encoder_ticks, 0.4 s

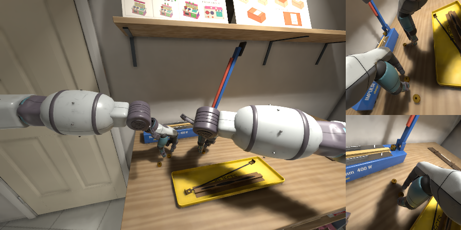R joints 126 32 -93 114 53 -96 118, 746 -20 46, 9 14 -99, 83 -55 0, 16, tips 21 33 153, 23 83 155, 9 54 93. L joints -39 121 71 124 71 -51 40, 676 148 45, -2 0 -100, -84 55 2, 15, tips 21 -33 153, 23 -83 155, 9 -54 93. Torso joints 290. Base. Head 14 26. Camera 264 22 451, 87 22 -44, 24 -97 0
3486,2417,991,3348,2645,960,3386,16,21,33,153,23,83,155,9,54,93,1601,3429,2857,3455,2856,1472,2503,15,21,-33,153,23,-83,155,9,-54,93,290,0,0,2048,2206,2343

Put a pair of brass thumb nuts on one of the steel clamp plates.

3473,2421,974,3345,2626,981,3393,15,21,33,153,23,83,155,9,54,92,1583,3437,2845,3449,2825,1490,2518,15,22,-33,153,23,-82,155,9,-54,93,289,0,0,2048,2206,2344
